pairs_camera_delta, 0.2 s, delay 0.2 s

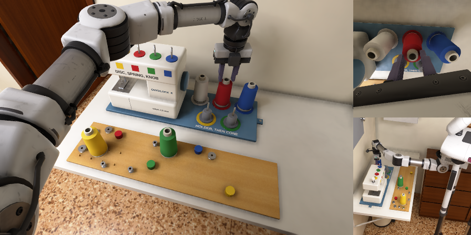R 178 -143 707, 2 65 76, 100 -2 -1, 34. Base. Camera 588, -1 -65 -76

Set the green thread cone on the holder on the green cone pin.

position x=-36 y=-11 z=-72 rotation rx=+0.0 ry=+0.4 rz=+0.4 | base forward=+0 left=+0 turn_left=+0.0
